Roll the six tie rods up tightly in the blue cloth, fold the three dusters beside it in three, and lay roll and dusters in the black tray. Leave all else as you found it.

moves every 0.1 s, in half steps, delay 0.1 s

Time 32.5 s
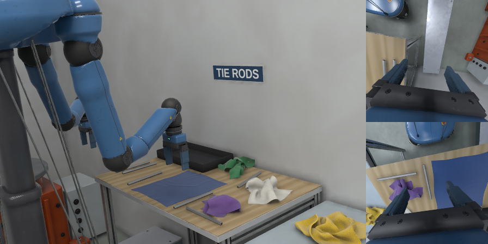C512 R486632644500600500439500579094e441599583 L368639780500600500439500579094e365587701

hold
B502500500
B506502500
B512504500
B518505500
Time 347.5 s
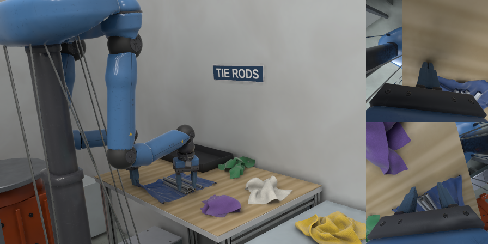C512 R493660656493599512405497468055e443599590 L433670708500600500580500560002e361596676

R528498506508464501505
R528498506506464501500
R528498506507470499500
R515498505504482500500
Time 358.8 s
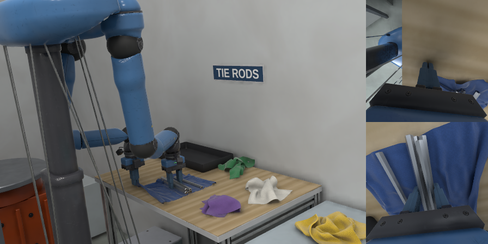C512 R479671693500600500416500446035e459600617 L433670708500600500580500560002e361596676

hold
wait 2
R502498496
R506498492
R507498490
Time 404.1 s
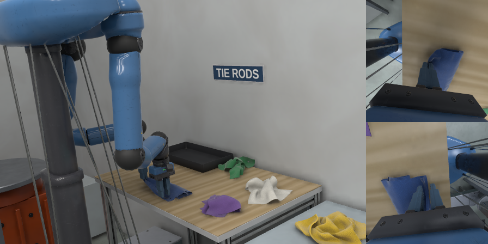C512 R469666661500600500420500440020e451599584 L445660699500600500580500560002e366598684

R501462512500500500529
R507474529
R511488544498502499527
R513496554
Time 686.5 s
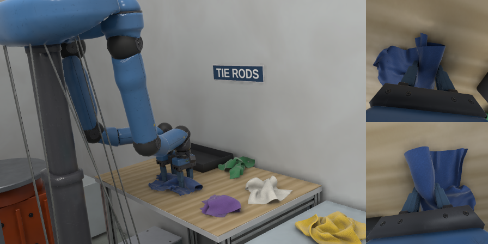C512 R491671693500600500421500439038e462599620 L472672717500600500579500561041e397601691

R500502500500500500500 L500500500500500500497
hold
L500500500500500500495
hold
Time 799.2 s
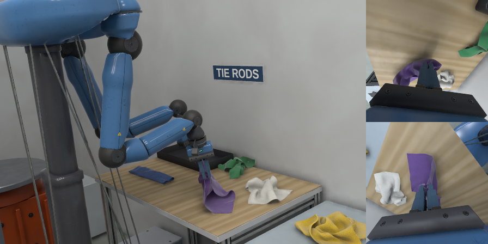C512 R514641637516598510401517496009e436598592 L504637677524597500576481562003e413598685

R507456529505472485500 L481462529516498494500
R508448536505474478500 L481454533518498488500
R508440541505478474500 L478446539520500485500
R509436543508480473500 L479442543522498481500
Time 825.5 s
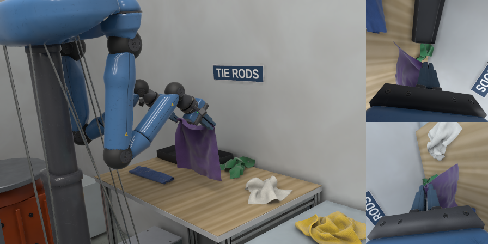C512 R523600661556571543444570457010e439599588 L486600709555571543556430544002e386601687

B451492500
B445491501
B444490501
B447490500
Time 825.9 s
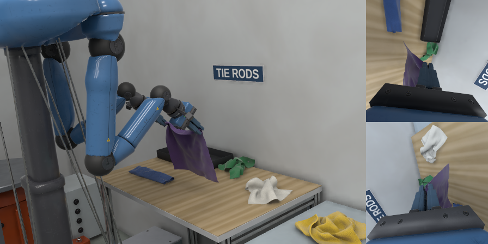C512 R509599645556571543444570457010e425599573 L471599693555571544556429544002e372601672

B455492500
B466495500
B480497500
B492499500
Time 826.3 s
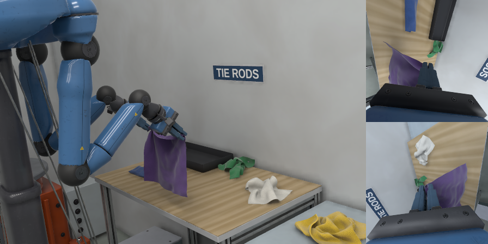C512 R495599629556570543444571457010e411599558 L458599678556570544556429543002e358601656

hold
hold
hold
hold
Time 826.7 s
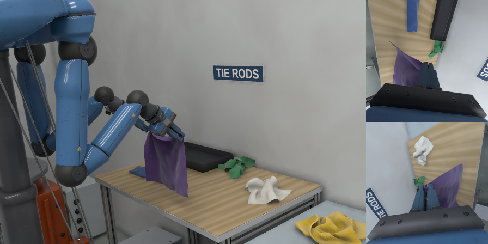C512 R493600628556571543444570457010e410599556 L456599677555571544556430544002e356601655

hold
hold
hold
R501500503
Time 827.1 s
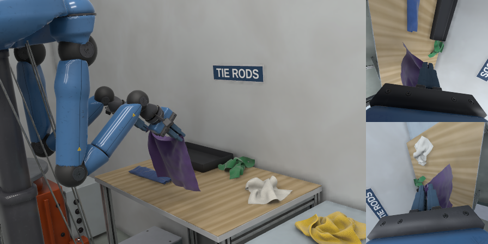C512 R493599628556571543444571457010e410599556 L456599676556571544556429544002e356601655

hold
hold
hold
hold
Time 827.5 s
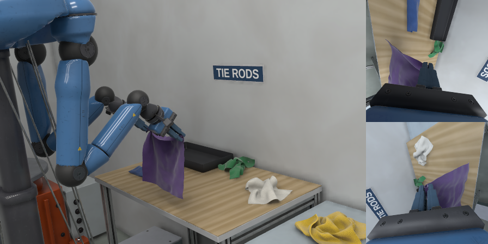C512 R493599628556571543444570457010e410599556 L456599677555571544556430544002e356601655

hold
R500500500
hold
hold
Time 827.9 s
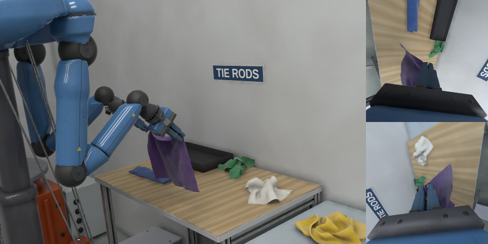C512 R493599628556571543444571457010e410599556 L456599676555571544556429544002e356601655

hold
hold
hold
hold
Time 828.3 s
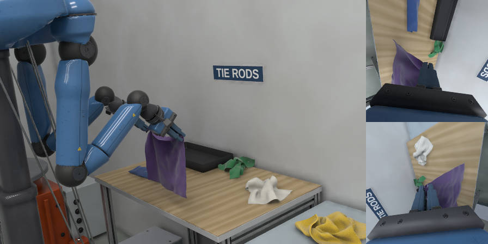C512 R493600628556571543444571457010e410599556 L456599676555571544556429544002e356601655

hold
hold
hold
hold
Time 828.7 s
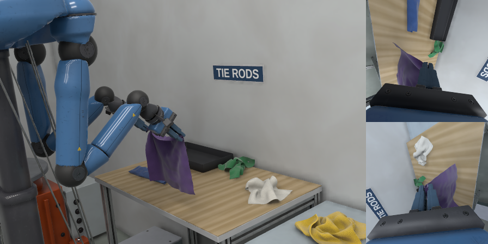C512 R493599628556571543444571457010e410599556 L456599676555571544556429544002e356601655

hold
hold
hold
hold
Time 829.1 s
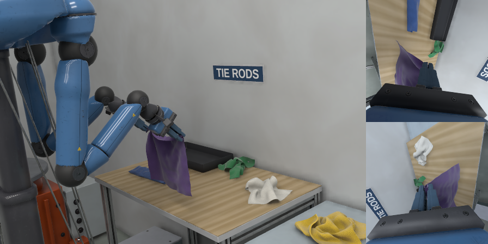C512 R493599628556571543444571457010e410599556 L456599676555571544556429544002e356601655

hold
hold
hold
hold
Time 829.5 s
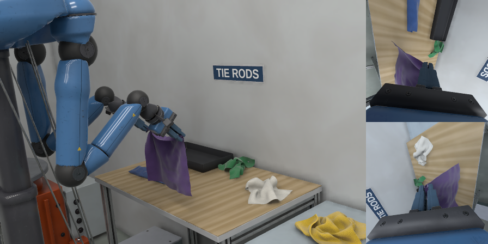C512 R493599628556571543444571457010e410599556 L456599676555571544556429544002e356601655

hold
hold
hold
hold
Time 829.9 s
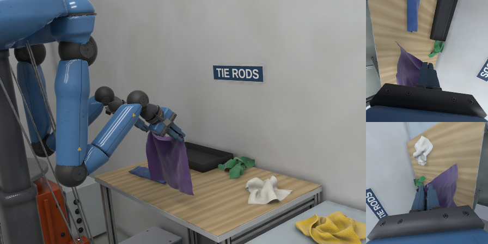C512 R493599628556571543444571457010e410599556 L456599676555571544556429544002e356601655

hold
hold
hold
hold
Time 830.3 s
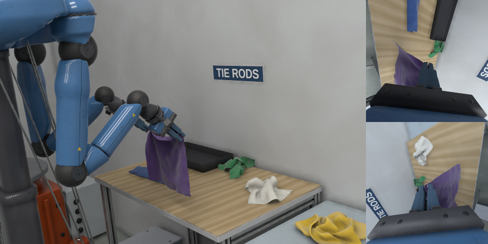C512 R493599628556571543444571457010e410599556 L456599676555571544556429544002e356601655

hold
hold
hold
hold
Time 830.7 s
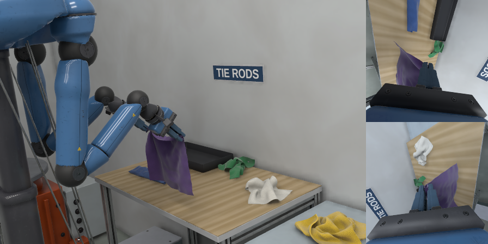C512 R493599628556571543444571457010e410599556 L456599676555571544556429544002e356601655

hold
hold
hold
hold
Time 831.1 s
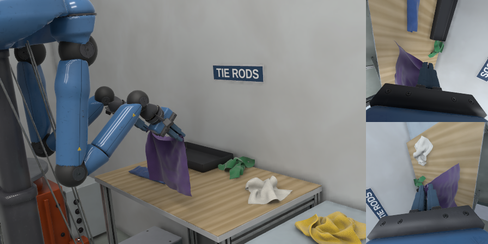C512 R493599628556571543444571457010e410599556 L456599676555571544556429544002e356601655

hold
hold
hold
hold
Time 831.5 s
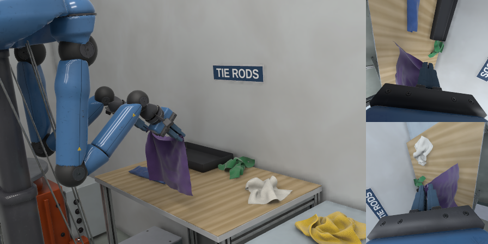C512 R493599628556571543444571457010e410599556 L456599676555571544556429544002e356601655

hold
hold
hold
hold
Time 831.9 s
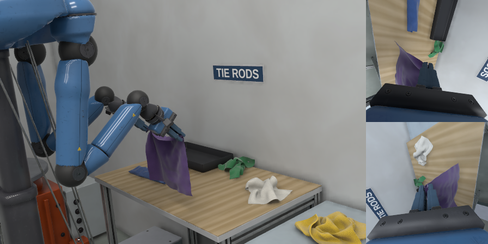C512 R493599628556571543444571457010e410599556 L456599676555571544556429544002e356601655

hold
hold
hold
hold
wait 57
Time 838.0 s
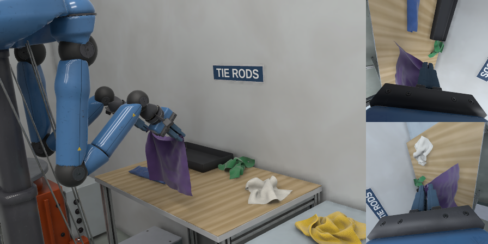C512 R493599628556571543444571457010e410599556 L456599676555571544556429544002e356601655

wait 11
R498500499 L498500499
R492506492503500497500 L490506493503500497500
R485512485505500494500 L482514487505500494500
R479516482507500490500 L478516486507502490500
R478516481507500490500 L476516485507502490500
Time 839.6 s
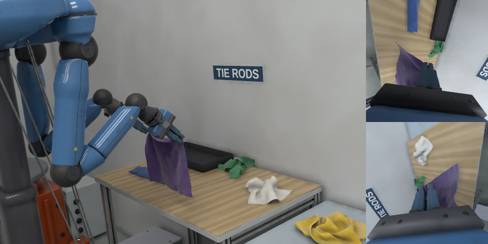C512 R492601626557569544445573458010e406597552 L454601675557569545554428542002e352601655

R478518481506500492500 L476516485507500490500
R481518483506500492500 L478518486506500492500
R483520484 L482520486
R483522484500500500500 L484522486500500500500
